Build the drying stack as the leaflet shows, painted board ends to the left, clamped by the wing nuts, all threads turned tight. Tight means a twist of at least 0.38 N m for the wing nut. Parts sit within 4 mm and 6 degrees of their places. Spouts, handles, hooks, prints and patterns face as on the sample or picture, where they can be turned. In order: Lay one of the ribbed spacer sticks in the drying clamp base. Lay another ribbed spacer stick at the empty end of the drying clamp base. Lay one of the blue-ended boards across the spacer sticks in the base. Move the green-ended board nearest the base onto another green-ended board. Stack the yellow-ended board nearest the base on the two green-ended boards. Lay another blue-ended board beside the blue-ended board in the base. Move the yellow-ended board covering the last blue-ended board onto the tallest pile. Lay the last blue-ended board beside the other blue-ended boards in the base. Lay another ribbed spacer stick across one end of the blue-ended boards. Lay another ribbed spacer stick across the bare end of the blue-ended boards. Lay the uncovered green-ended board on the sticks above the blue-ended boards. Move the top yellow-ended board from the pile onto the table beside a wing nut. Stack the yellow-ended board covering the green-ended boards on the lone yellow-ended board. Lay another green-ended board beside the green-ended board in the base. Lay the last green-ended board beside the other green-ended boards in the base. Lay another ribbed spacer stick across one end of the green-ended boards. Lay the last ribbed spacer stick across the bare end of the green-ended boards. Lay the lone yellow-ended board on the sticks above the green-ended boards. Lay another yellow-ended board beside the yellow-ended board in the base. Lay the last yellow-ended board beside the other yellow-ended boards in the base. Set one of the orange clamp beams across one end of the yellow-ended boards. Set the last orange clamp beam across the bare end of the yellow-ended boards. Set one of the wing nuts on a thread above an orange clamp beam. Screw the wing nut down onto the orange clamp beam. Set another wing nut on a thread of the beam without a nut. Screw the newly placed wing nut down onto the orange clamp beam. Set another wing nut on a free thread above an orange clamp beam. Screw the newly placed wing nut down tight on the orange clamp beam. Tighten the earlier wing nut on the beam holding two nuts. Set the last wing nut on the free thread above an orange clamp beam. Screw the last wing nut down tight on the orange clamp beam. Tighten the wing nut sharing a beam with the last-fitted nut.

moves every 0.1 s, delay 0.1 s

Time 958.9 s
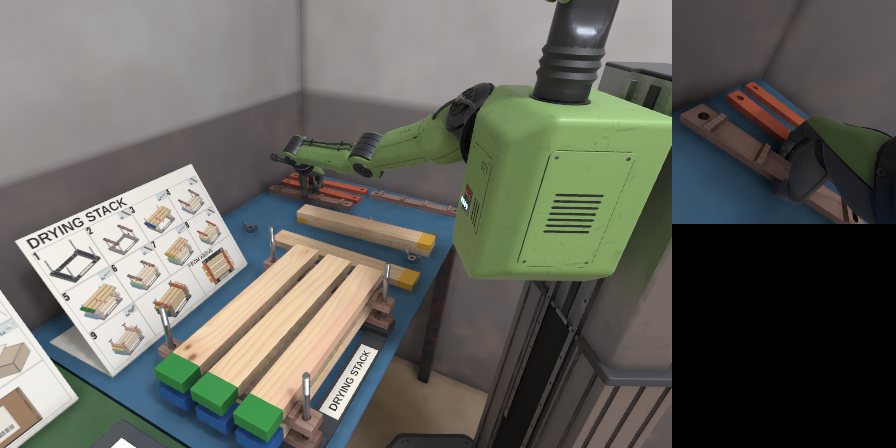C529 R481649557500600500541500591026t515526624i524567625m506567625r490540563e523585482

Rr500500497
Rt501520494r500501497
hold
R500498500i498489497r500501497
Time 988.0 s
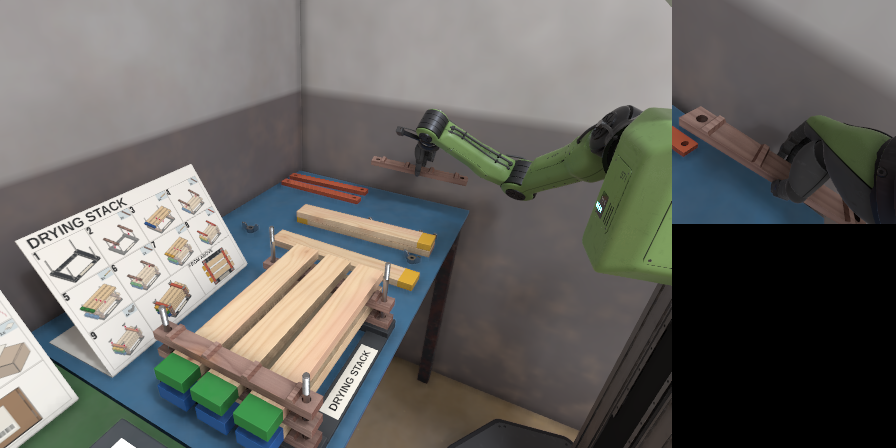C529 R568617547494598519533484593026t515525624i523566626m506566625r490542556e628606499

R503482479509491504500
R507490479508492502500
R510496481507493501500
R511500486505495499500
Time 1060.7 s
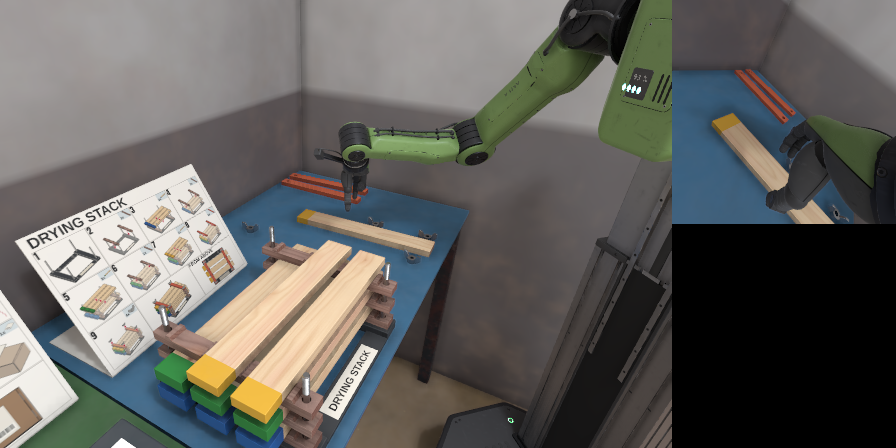C529 R513622494499600500520500598059t515510624i524583626m506584625r490540566e582575480

R522527519504516499500
R519528515502513499500
R512523508501508499500
R506517503500504499500
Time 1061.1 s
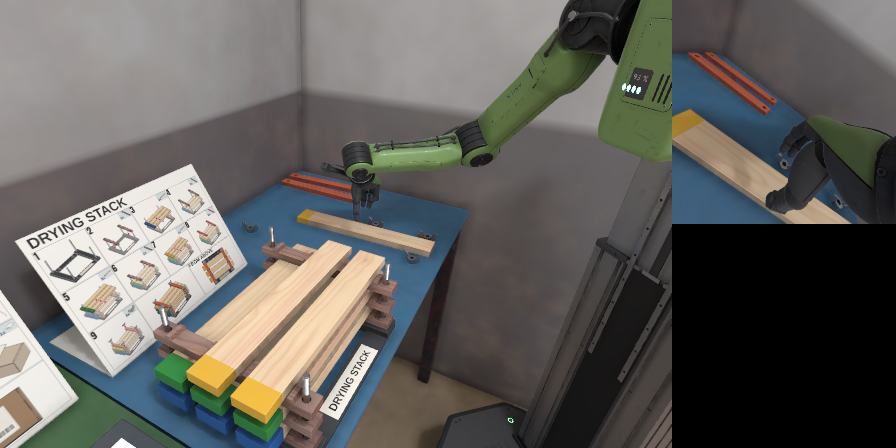C529 R522633502501600505541495591059t515510624i524584625m506584626r490540566e584576480

R502509501499502499500
hold
hold
hold
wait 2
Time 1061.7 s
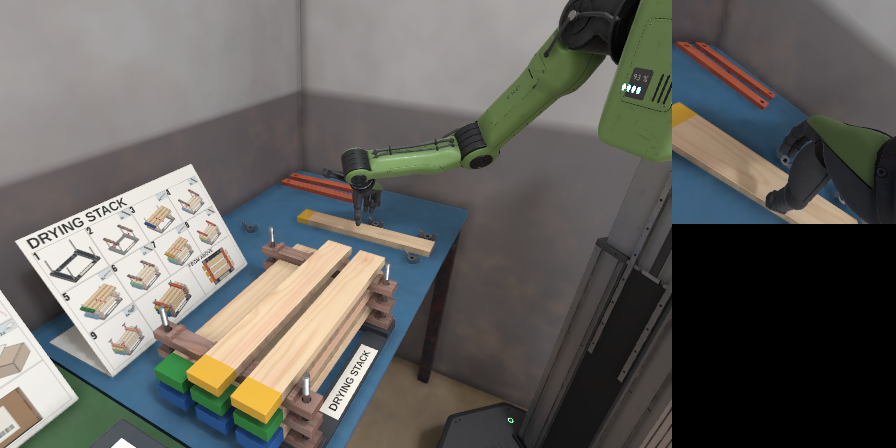C529 R523636502502600504543495590059t515510624i524584625m506584626r490540566e584576479

hold
R501508499499500501500
R501516499
R501517499498500501500
R499513500
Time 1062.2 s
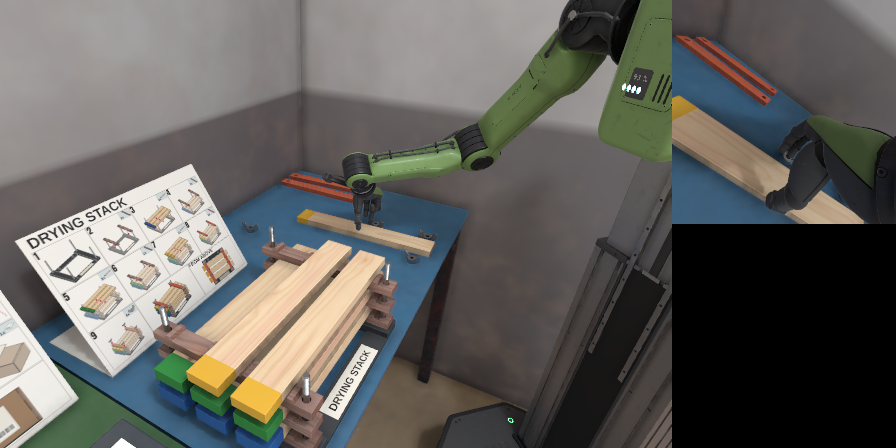C529 R523641502501600503543497590059t515510624i524584625m506584626r490540566e584577478

R500512500499500501500
R500512500499500501500
R500508499
hold
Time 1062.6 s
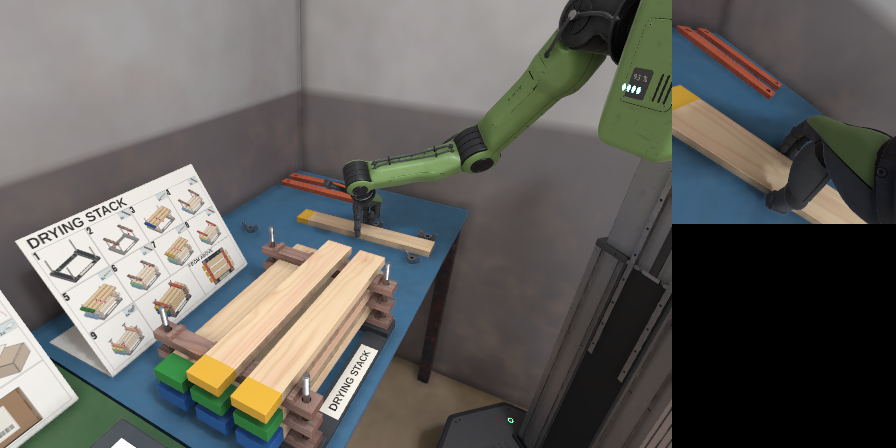C529 R523646502500600501543499590059t515510624i524584625m506584626r490540566e584578477

R500500500500500500500
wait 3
R500499500t500493500i500507500m500506500
R500499501
R500499501i500505500
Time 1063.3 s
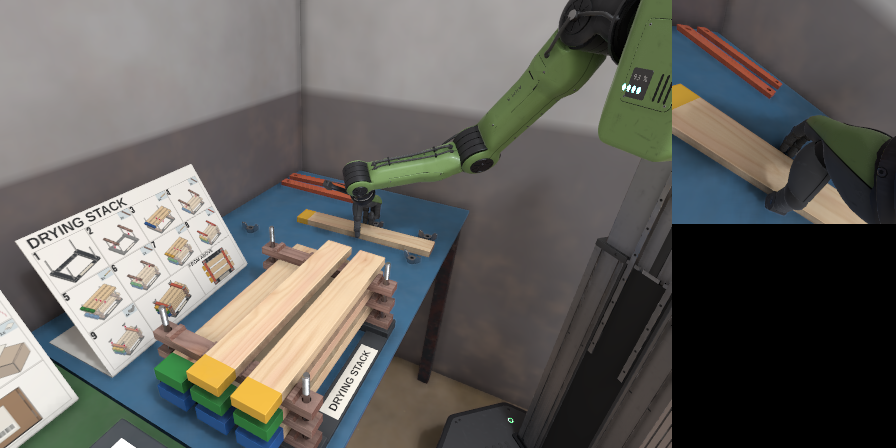C529 R523646502500600501543500590062t515508624i524586626m506586626r490540566e584578476

hold
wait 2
R500503500
R500506500499500500500
hold
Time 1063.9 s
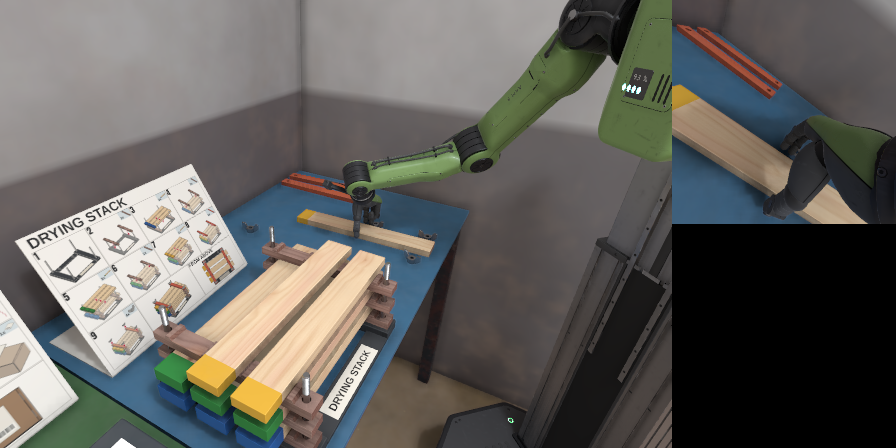C529 R523646502500600501543500590073t515503624i524590626m506590626r490540566e583578476

R501503499m500501500
hold
hold
R501500500t500494500i500507500m500509500
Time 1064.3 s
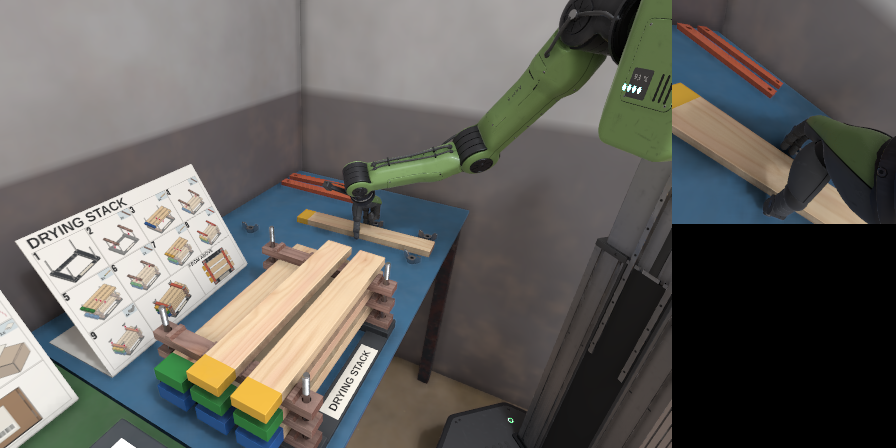C529 R523647502500600500543500590072t515503624i524590626m506590625r490540566e583578476

R500498500500500500500m500510500
R499498500500500500500t500495500
Rm500501500
hold
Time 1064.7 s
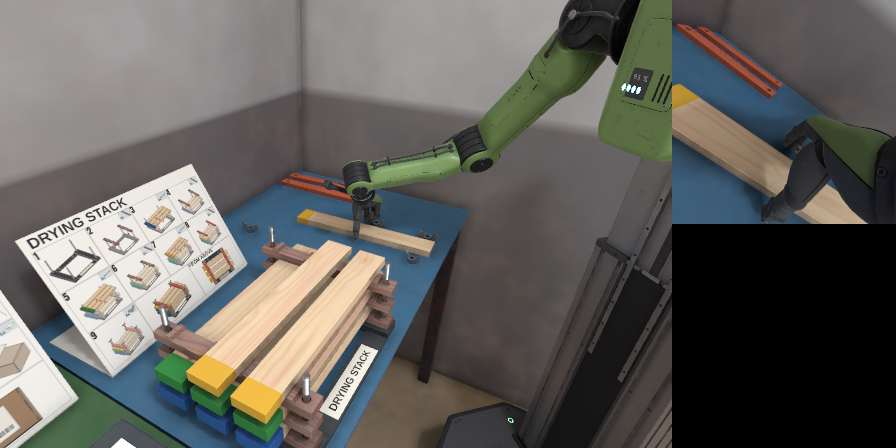C529 R523646503500600501543499590086t515497624i524597626m507599625r490540566e583578476

Rm500498500
R500503500
R500505500
hold
R500502499500500500500
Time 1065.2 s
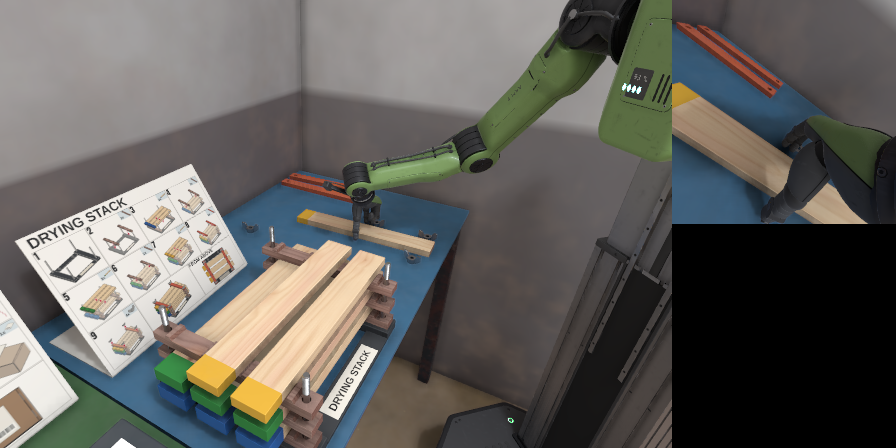C529 R523647503500600500543500590086t515496624i524597626m507597625r490540566e583578476

R500502500
hold
Rt500504500i500497500m500495501
Rt500505500i500496500
Ri500496500m500495500
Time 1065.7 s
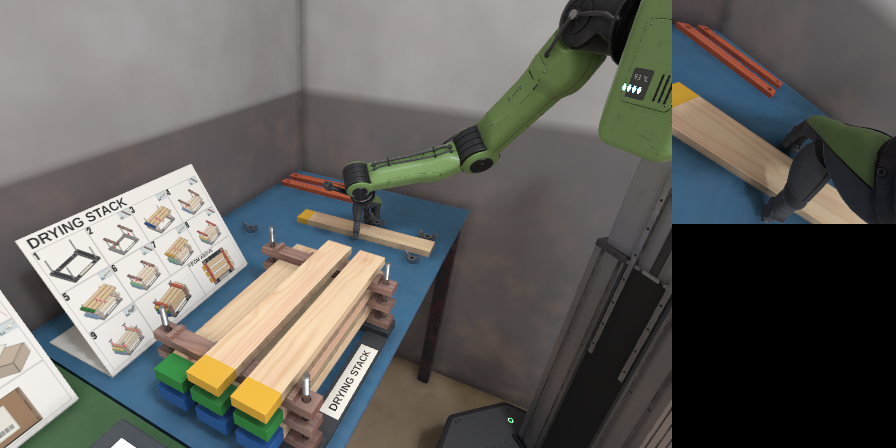C529 R523647503500600500543500590081t515499625i524595626m507594625r490540566e583578476

Rt500504500i500496500m500495500
Rt500504500i500496500m500495500
Rt500504500i500496500m500495500
Rt500504500i500496500m500495500
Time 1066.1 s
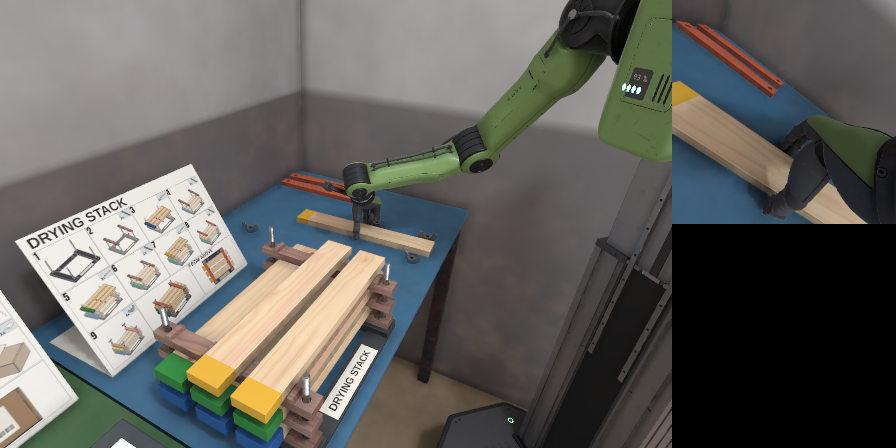C529 R523648503500600500543500590070t515504625i523590626m507588626r490540566e583578476

Rt500504500i500496500m500495500
Rt500504500i500496500m500495500
Rt500504500i500496500m500495500
Rt500504500i500496500m500495500
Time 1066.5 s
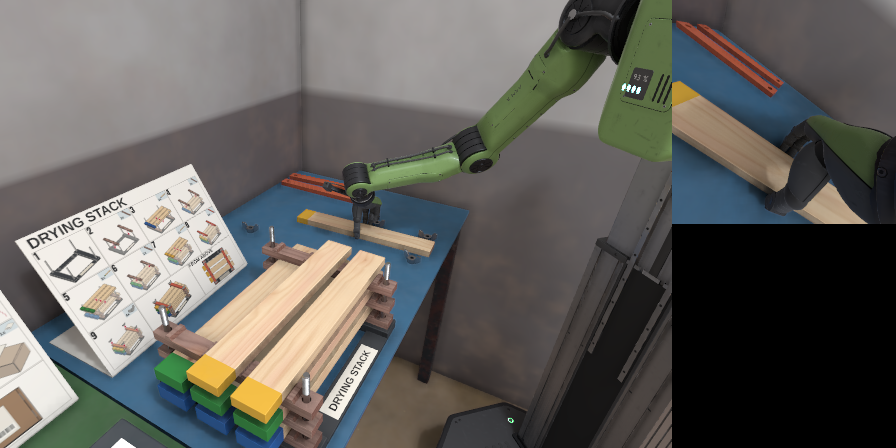C529 R523648503500600500543500590060t515508624i523585626m507582626r490540566e583578476

Rt500504500i500496500m500495500
Rt500499500i500495500m500500499
Ri500495500
Ri500495500
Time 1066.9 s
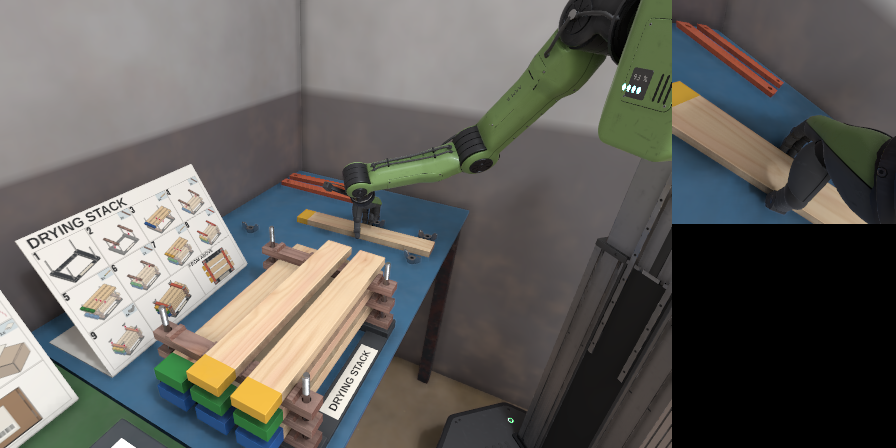C529 R523648503500600500543500590056t515509625i523580626m507580625r490540566e583578476

Rt500507500i500498500m500497500
Rt501518498i500494499m500492499r500500497
Rt502528495i499490498m499487497
Rt502529495i499487498m499487497r500500497
Rt502529495i499485498m499484497r500500497
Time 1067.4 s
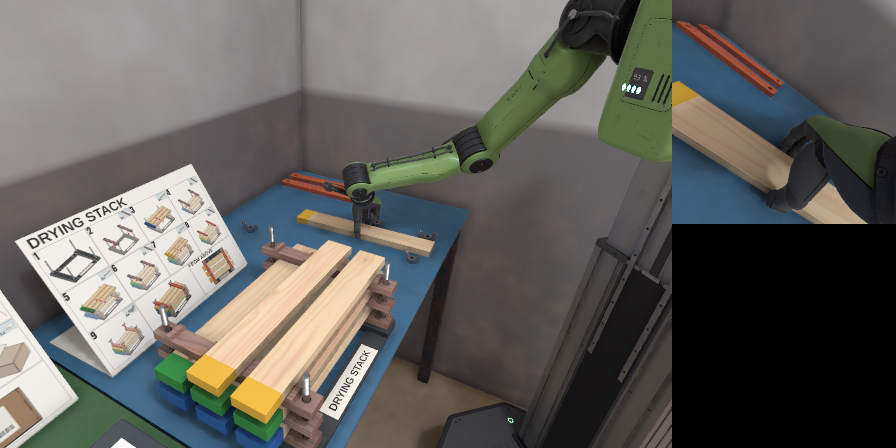C529 R523648503500600500543500590053t515512624i524579625m507579625r490540564e583578476

Rr500500497
Rm500485496r500500497
Rr500500497
R500498499
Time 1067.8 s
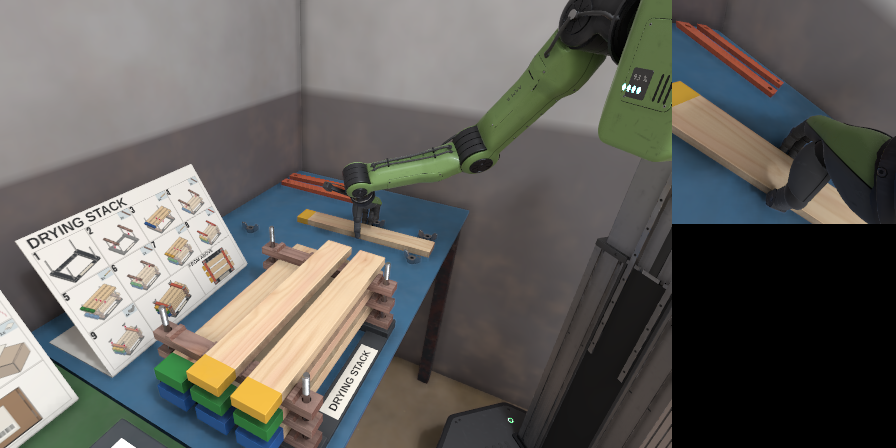C529 R523648503500600500543500590052t516511624i524578626m506578625r490540560e583578476

R500491499501500500500r500501498
R500481499502500499500
R499472499503500499500
R497466499503498499500r500501498
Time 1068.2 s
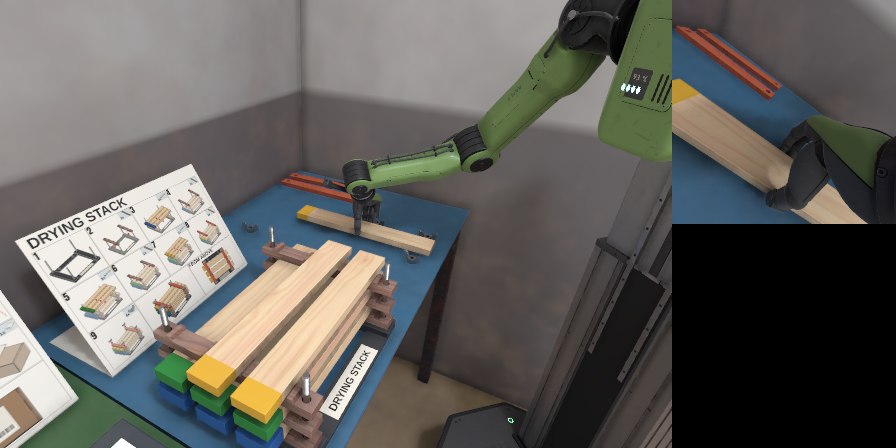C529 R523644503501600502543498590052t516511624i524578626m507578625r490541558e584577477

R493468498502495499500
R488473496500491498500
R481476496498487498500
R476476496497484498500
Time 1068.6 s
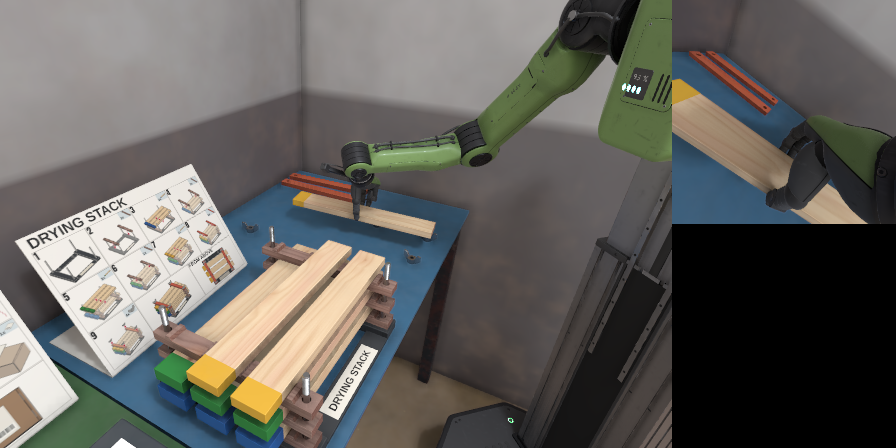C529 R520631502502600504536495593052t516511624i524578626m507578625r490542556e584575481

R473476497497483499500
R472476498498483499500
R471475499498483499500
R471474499499482500500
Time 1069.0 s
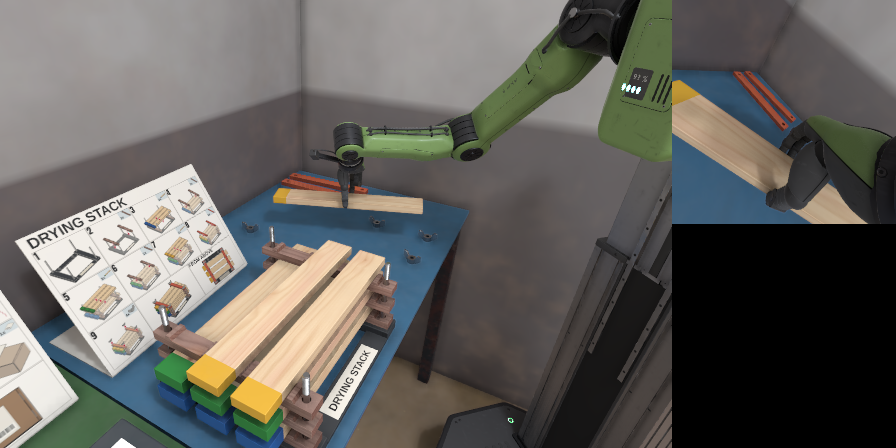C529 R509621501504600501512498599052t516511624i524578626m507578625r490542556e579572482

R471473499500482500500
R472472498500483500500
R472472497501483501500
R473473496501483502500
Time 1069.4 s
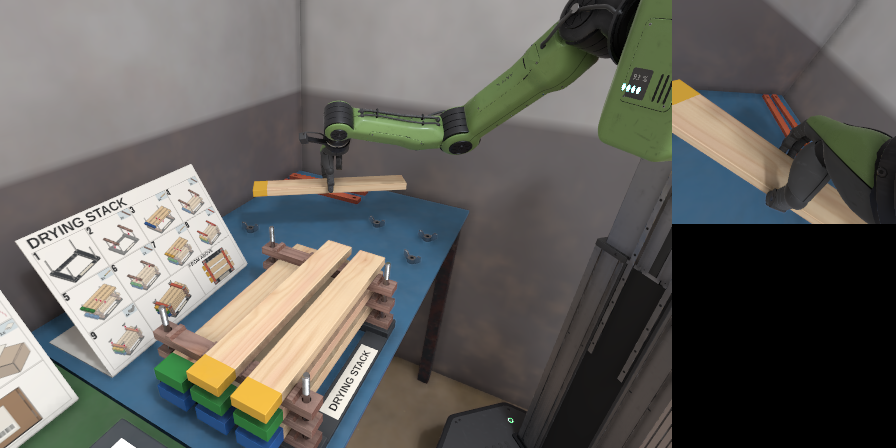C529 R497609501504600501486499599052t516511624i524578626m507578625r490542556e572568482

R474473495502483502500
R476474493502483502500
R482481493502487502500
R488488494501491502500
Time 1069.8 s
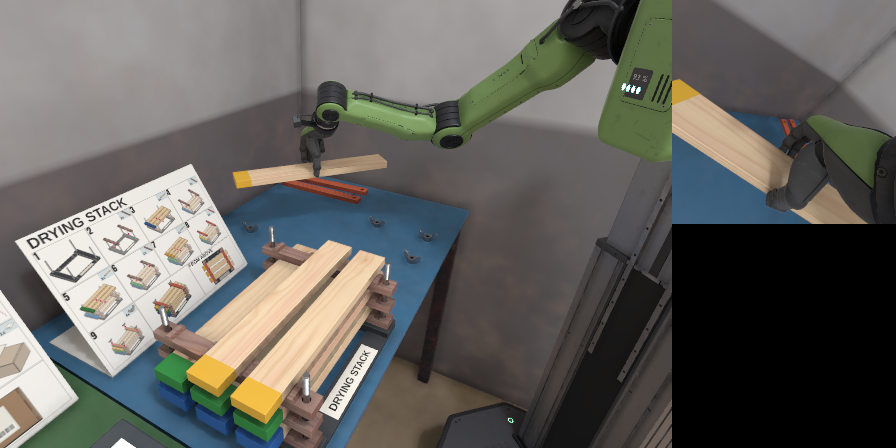C529 R486599500502600504464497593052t516511624i524578626m507578625r490542556e567565482

hold
R499498499500499501500
hold
hold
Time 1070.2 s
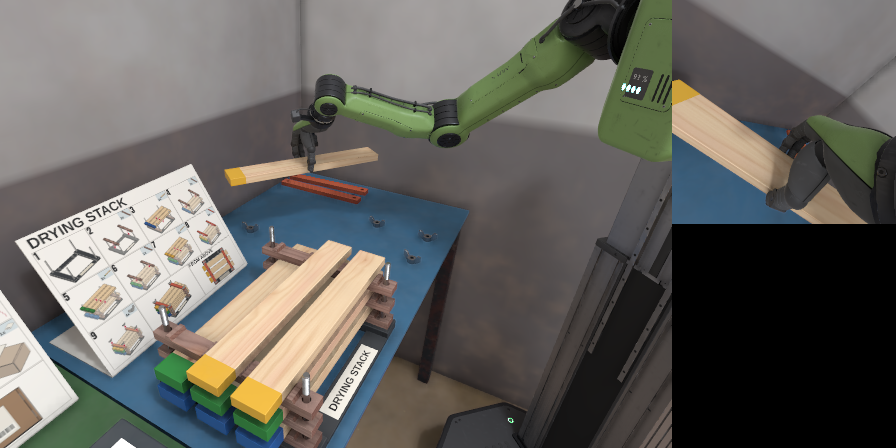C529 R482595498499600506454494589052t516511624i524578626m507578625r490542556e566564482

hold
hold
B499500507
B498500519
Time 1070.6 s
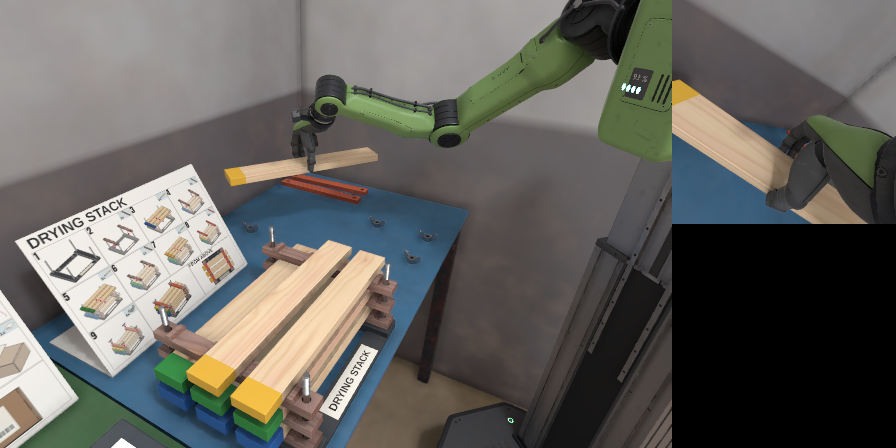C529 R482595498499600506454494589052t516511624i524578626m507578625r490542556e567564482

R500499499 B496500534
B495500546
R500498497500499500500 B494500557
B493500565
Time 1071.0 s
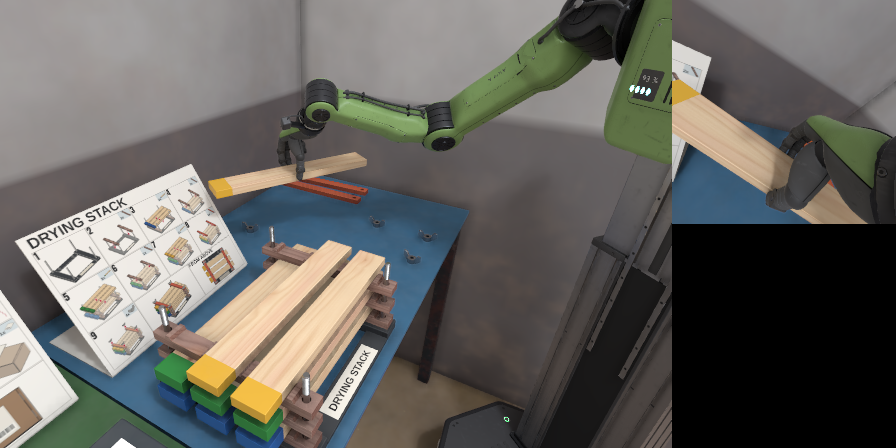C529 R474595481498600506445494583052t516511624i524578626m507578625r490542556e561564476

B492499572
B491499575
R500499499 B491499576
B491499573
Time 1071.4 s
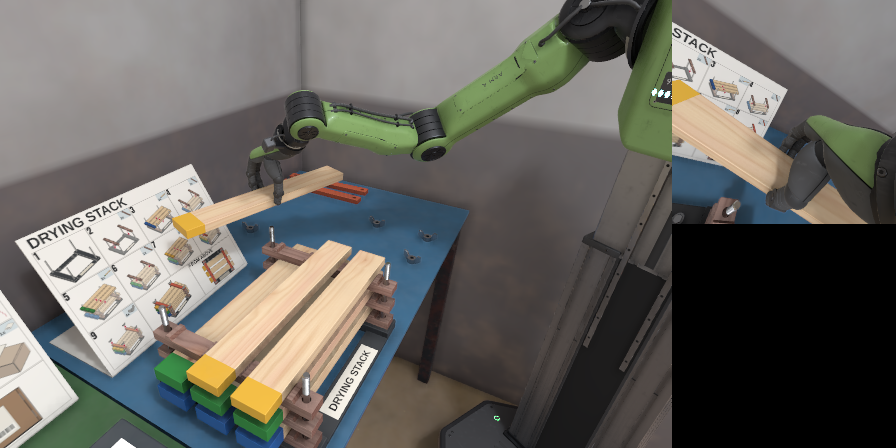C529 R464595444497600506428494569052t516511624i524578626m507578625r490542556e550565459

B492500569
R501499500 B493500561
B494500552
B495500541
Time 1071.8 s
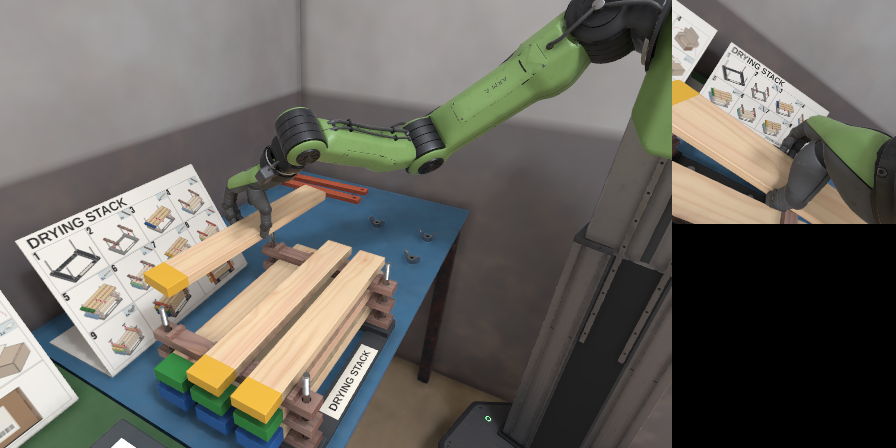C529 R461595410496600505416494553052t516511624i524578626m507578625r490542556e543565441

R500499501 B497500528
B499500514
R500500502
R500500501
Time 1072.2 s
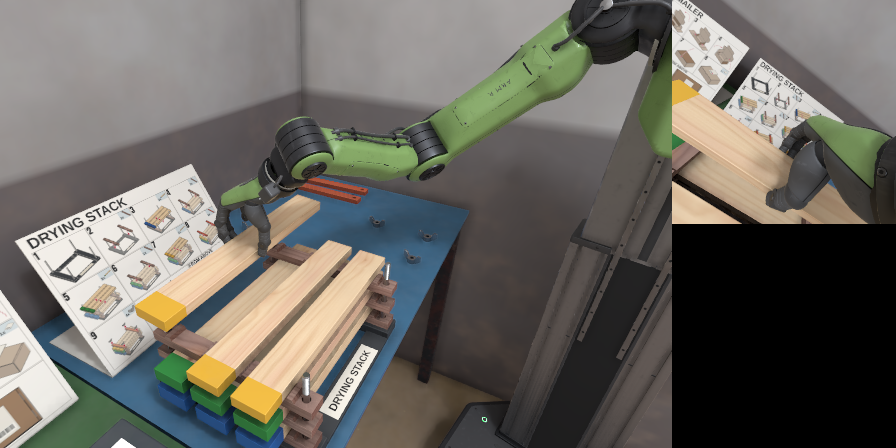C529 R462595398496600505412494547052t516511624i524578626m507578625r490542556e541565432

R500499500
hold
R501499499500500500500
hold
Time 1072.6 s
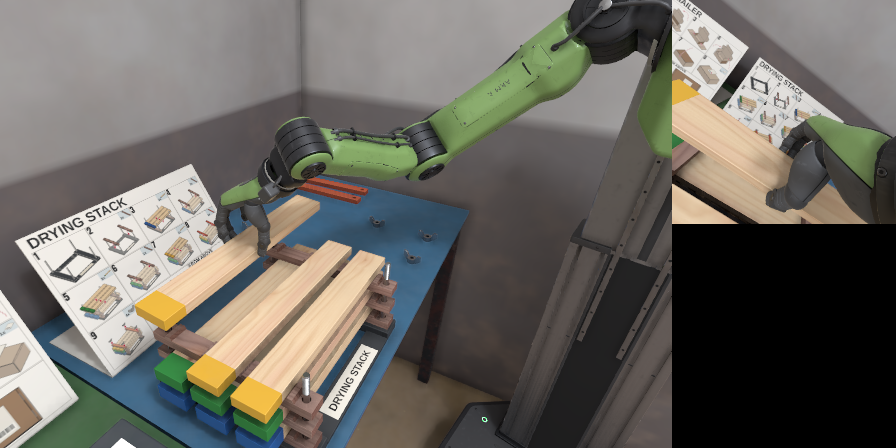C529 R462595398496600505412494547052t516511624i524578626m507578625r490542556e541565433

R500499500
hold
hold
R501501500
R500512499499500499500
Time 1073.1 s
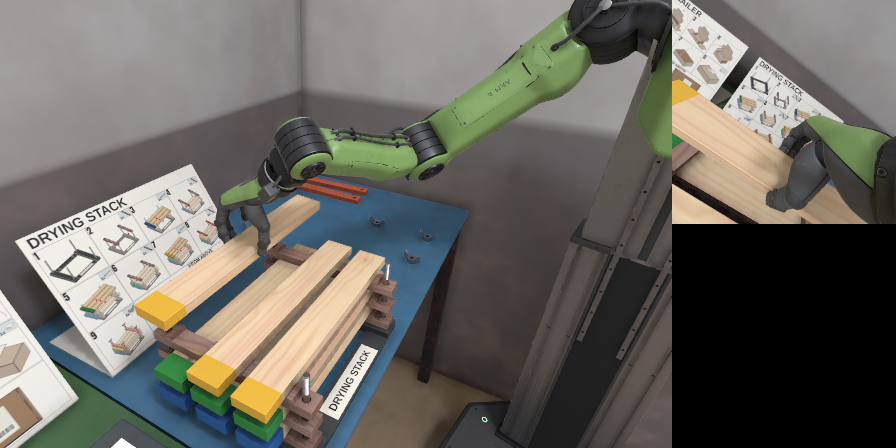C529 R462595398496600505412494547052t516511624i524578626m507578625r490542556e541564433

R499526499499499498500
R499535500498499497500
R500536500
R501528500498500498500
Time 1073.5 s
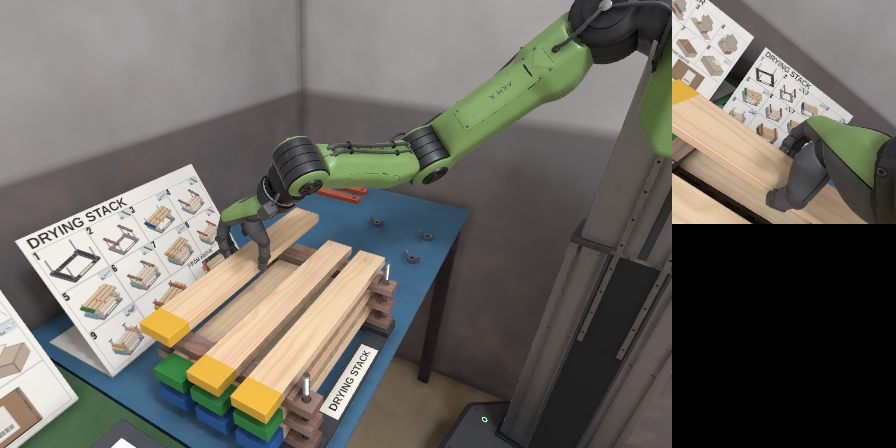C529 R462605398498600503412497547052t516511624i524578626m507578625r490542556e543567431

R501518500
R500513499499500499500
R500512500t501530494r500501500
R501507500
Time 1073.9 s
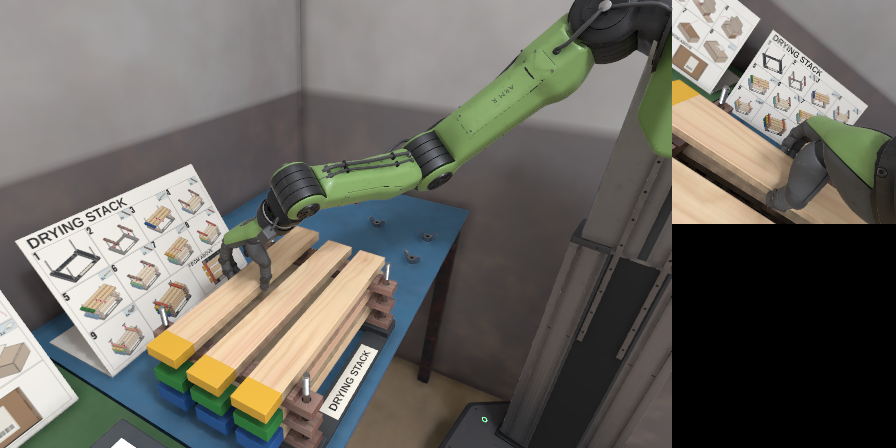C529 R462615398501600501412500547052t516511624i524578626m507578625r490542556e545568430

R501501500500500500500
hold
R500499499
hold
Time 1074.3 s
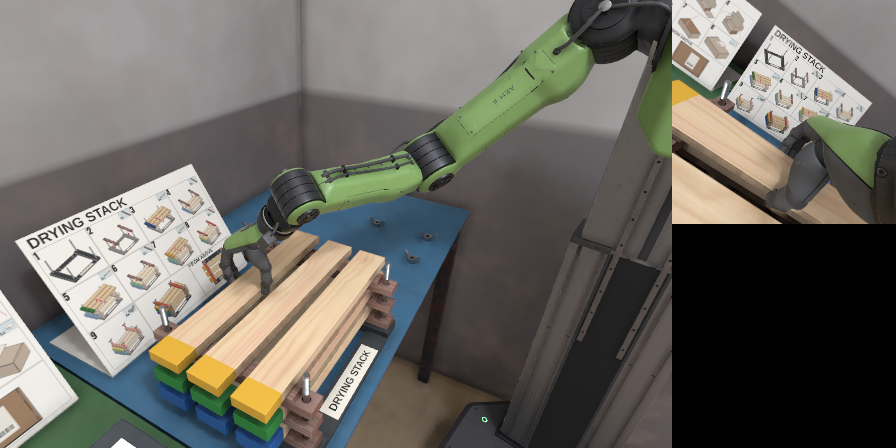C529 R462617398501600501412501547052t515511624i524578626m507578625r490543556e545569430

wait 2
Rt500515498i499493499m500492498
Rt500499500i500499500m500499500
Rt500499500i500502500m500501500
Rt500498500i500503500m500503500
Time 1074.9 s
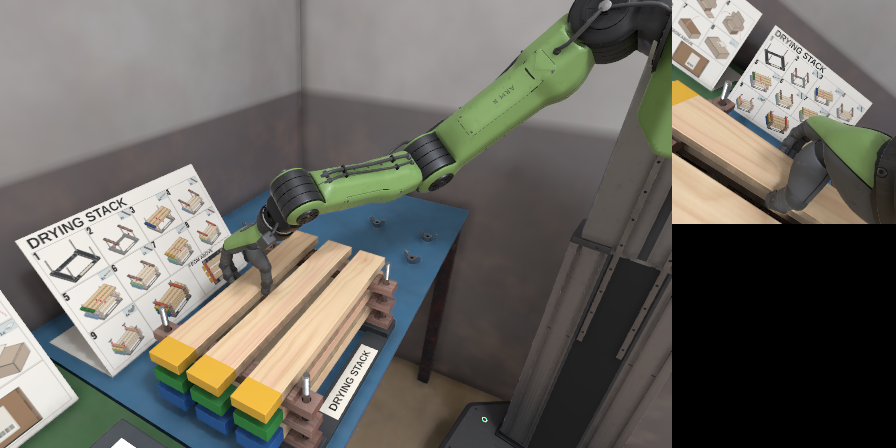C529 R462617398501600501411501547053t515510624i524578626m507578625r490543556e545569430

Rt500498500i500504500m500504500
Rt500494500i500508500m500508500r500499502
Ri500508500m500508500r500499505
Rt500497500r500499505
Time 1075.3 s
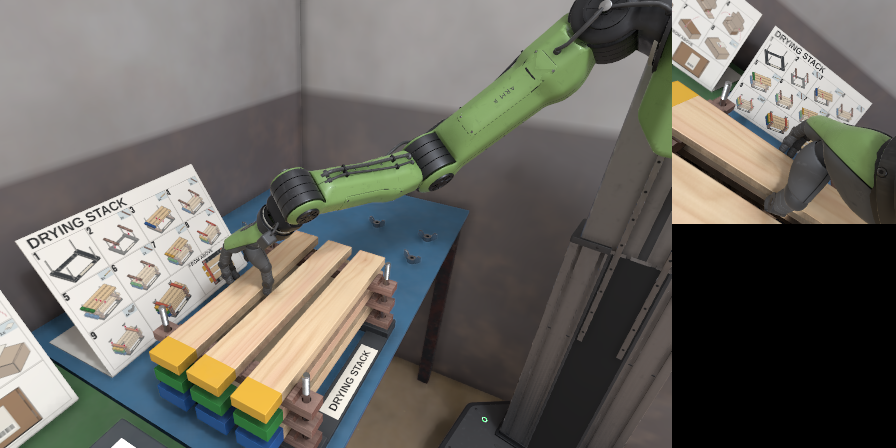C529 R462617398501600501411501547062t515506624i524583626m507583625r490543556e545569430

Rt500501500r500499506
Rt500501500r500499505
Rm499501500r500499504
hold
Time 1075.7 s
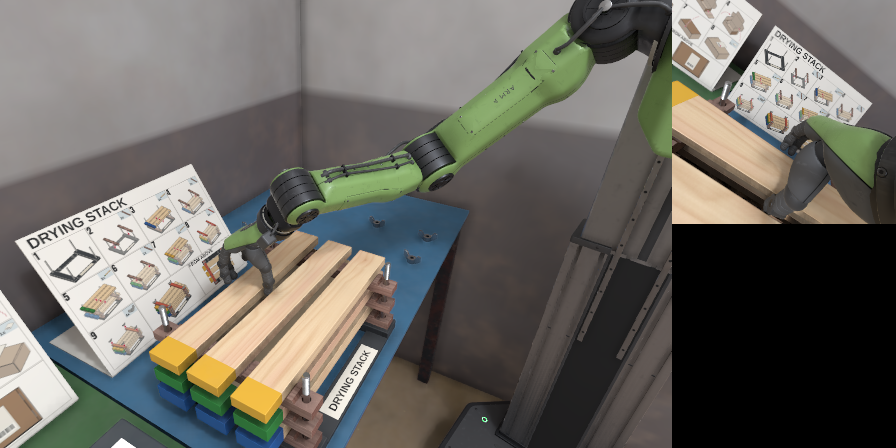C529 R462617398501600501411501547070t515504624i524589626m507589625r490541564e545569430

hold
R501491500r500500501
R500481500501500501500
R499479502501502501500
R498484506501504500500
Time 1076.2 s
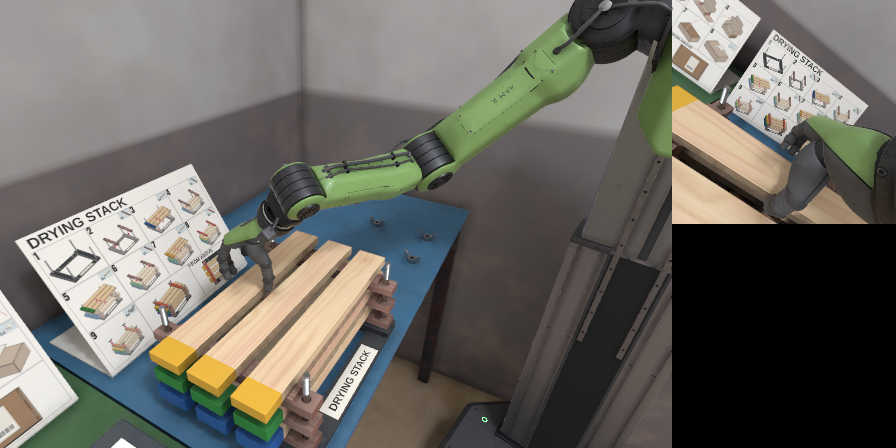C529 R462613398500600502412500547070t515504624i524589626m506589625r490540566e544568430

R494491514501508499500
R490496522501512498500
R487499531501516498500
R484499537501518499500
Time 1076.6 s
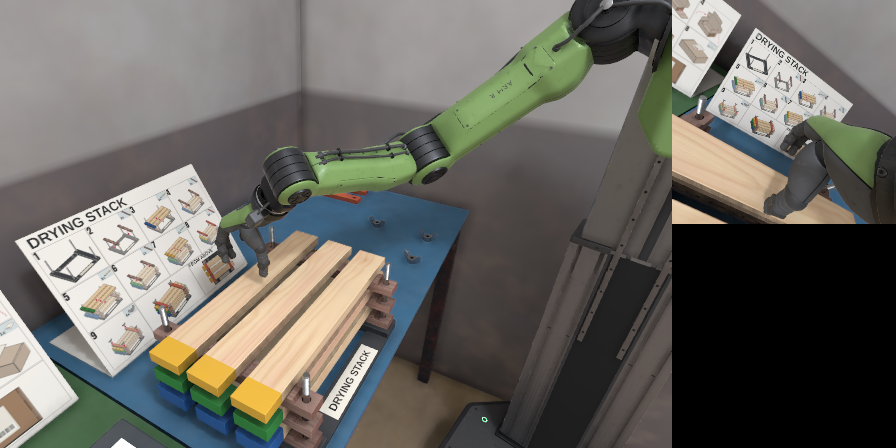C529 R460609402501600503416499554070t515504624i524589626m506589625r490540566e541565430

R484498541501518500500
R485495544501518501500
R487493544501518502500
R489491544501518503500
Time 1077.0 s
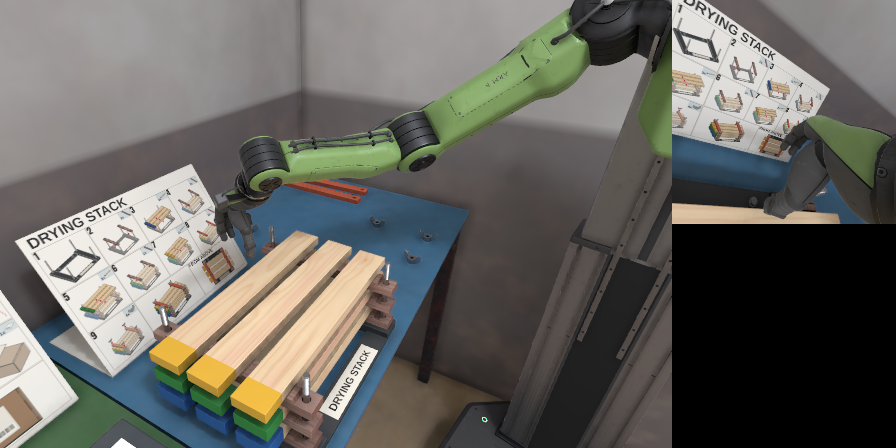C529 R453608421503600504436499577070t515504624i524589626m506590625r490541566e536558431

R493491544501518503500
R496491541501518502500
R499494532501514502500
R500497520501509501500
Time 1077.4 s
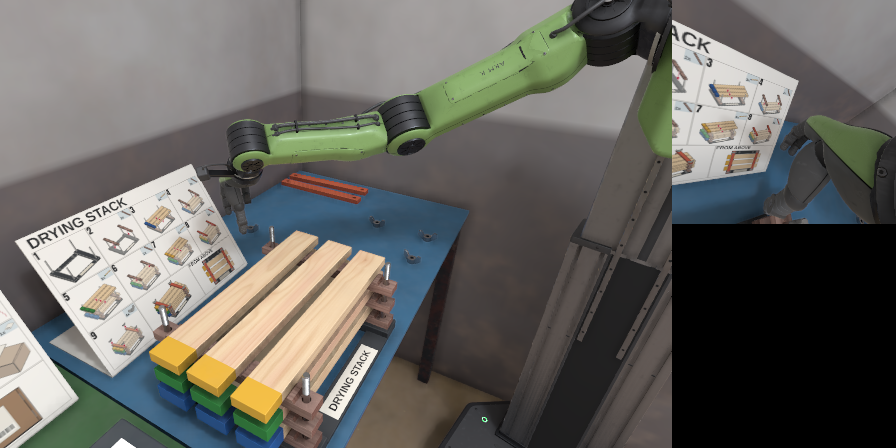C529 R450604440501600504459497591070t515504624i524589626m506590625r490541566e532552434

R501500509
hold
R501500500
hold
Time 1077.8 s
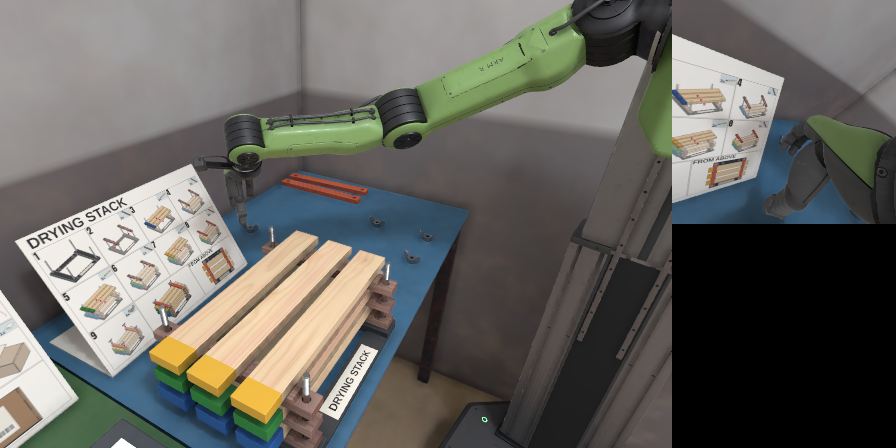C529 R450604445501600505466496594070t515504624i524589626m506590625r490541566e531550435

B500500499
B500500493
B500500482
B500500468
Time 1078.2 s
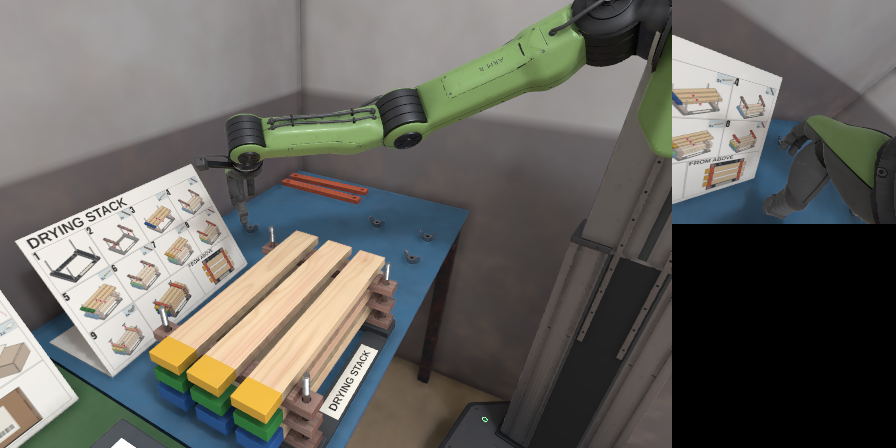C529 R450604447501600505467495594070t515504624i524589626m506590625r490541566e531550436

R500500502500501501500 B500500455
R500500503 B500500444
B500500436
B500500430
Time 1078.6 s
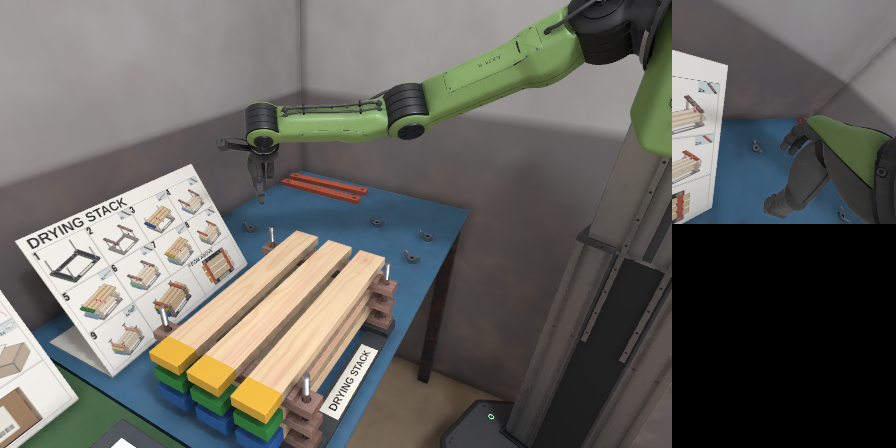C529 R457604471501600505480495598070t515504624i524589626m506590625r490541566e536550450

R500499500 B500500426
B500500424
B500500425
R501500500 B500500427
